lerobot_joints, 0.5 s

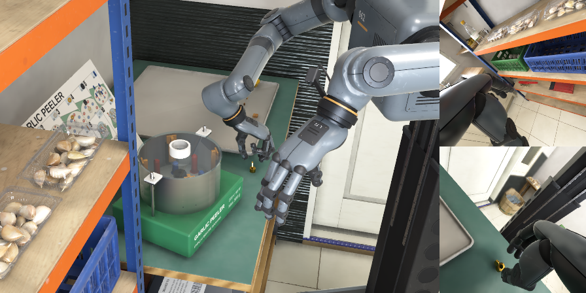R joints 30 53 -56 116 87 -99 -110, 336 -168 56, 0 0 -100, -99 11 0, 28, tips 17 24 123, 25 68 125, 6 69 125, -13 40 67. L joints 65 134 -65 123 -88 55 -134, 427 431 384, 0 -1 -100, -87 -50 1, 96, tips 17 13 122, 29 -106 123, 6 -107 125, -18 -107 121. Torso joints 741. Base. Camera 690 1153 958, -16 -83 -54, -98 17 3
{"right_j1.pos": 29.7, "right_j2.pos": 52.6, "right_j3.pos": -56.5, "right_j4.pos": 116.1, "right_j5.pos": 87.3, "right_j6.pos": -98.9, "right_j7.pos": -110.3, "right_grip.pos": 29, "right_thumb_x.pos": 17.1, "right_thumb_y.pos": 24.4, "right_thumb_z.pos": 123.1, "right_index_x.pos": 25.5, "right_index_y.pos": 68.3, "right_index_z.pos": 124.6, "right_middle_x.pos": 5.6, "right_middle_y.pos": 69.0, "right_middle_z.pos": 125.0, "right_ring_x.pos": -13.1, "right_ring_y.pos": 40.3, "right_ring_z.pos": 67.2, "left_j1.pos": 64.8, "left_j2.pos": 134.1, "left_j3.pos": -65.1, "left_j4.pos": 122.8, "left_j5.pos": -87.7, "left_j6.pos": 55.4, "left_j7.pos": -134.4, "left_grip.pos": 100, "left_thumb_x.pos": 16.9, "left_thumb_y.pos": 12.6, "left_thumb_z.pos": 122.0, "left_index_x.pos": 29.1, "left_index_y.pos": -106.0, "left_index_z.pos": 123.5, "left_middle_x.pos": 5.6, "left_middle_y.pos": -106.9, "left_middle_z.pos": 124.6, "left_ring_x.pos": -18.0, "left_ring_y.pos": -107.0, "left_ring_z.pos": 121.0, "t1.pos": 741.1, "forward.pos": 0.0, "left.pos": 0.0, "turn_left.pos": 0.0}

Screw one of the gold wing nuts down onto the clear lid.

{"right_j1.pos": 29.0, "right_j2.pos": 49.4, "right_j3.pos": -59.7, "right_j4.pos": 110.3, "right_j5.pos": 83.2, "right_j6.pos": -96.3, "right_j7.pos": -113.9, "right_grip.pos": 29, "right_thumb_x.pos": 17.2, "right_thumb_y.pos": 24.3, "right_thumb_z.pos": 123.1, "right_index_x.pos": 25.6, "right_index_y.pos": 68.4, "right_index_z.pos": 124.6, "right_middle_x.pos": 5.6, "right_middle_y.pos": 68.6, "right_middle_z.pos": 125.3, "right_ring_x.pos": -13.1, "right_ring_y.pos": 40.3, "right_ring_z.pos": 67.3, "left_j1.pos": 64.8, "left_j2.pos": 134.1, "left_j3.pos": -65.1, "left_j4.pos": 122.8, "left_j5.pos": -87.7, "left_j6.pos": 55.4, "left_j7.pos": -134.4, "left_grip.pos": 100, "left_thumb_x.pos": 16.8, "left_thumb_y.pos": 12.6, "left_thumb_z.pos": 122.0, "left_index_x.pos": 29.1, "left_index_y.pos": -106.0, "left_index_z.pos": 123.5, "left_middle_x.pos": 5.6, "left_middle_y.pos": -106.9, "left_middle_z.pos": 124.6, "left_ring_x.pos": -18.0, "left_ring_y.pos": -107.0, "left_ring_z.pos": 121.0, "t1.pos": 741.2, "forward.pos": 0.0, "left.pos": 0.0, "turn_left.pos": 0.0}
